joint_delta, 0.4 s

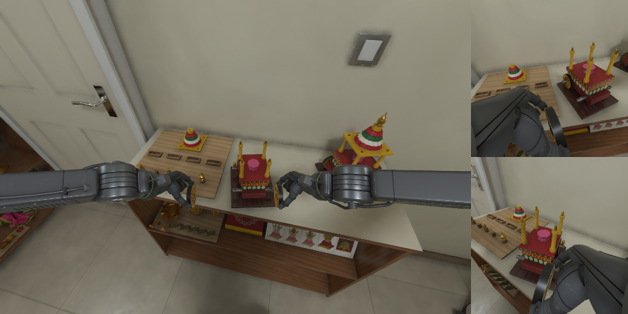R joints 102 62 -123 131 -134 37 -77, 436 -126 150, -11 54 -84, 99 -1 -14, 39, tips 13 5 105, 12 75 106, 5 38 53, -8 36 47, -18 35 43. L joints 97 64 -117 131 49 -39 98, 435 125 152, -12 -53 -84, -99 0 14, 39, tips 13 -4 105, 13 -74 106, 5 -38 53, -8 -36 48, -18 -35 43. Torso joints 755. Base. Head 0 45. Camera 134 -3 607, 70 0 -71, 0 -100 0

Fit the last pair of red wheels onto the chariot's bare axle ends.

R499497502501499503504485t501516499i501485500m500500500r500499501l500500500 L501503499500502503496485t501484499i501515500m500500500r500501501l500500500 B502432521
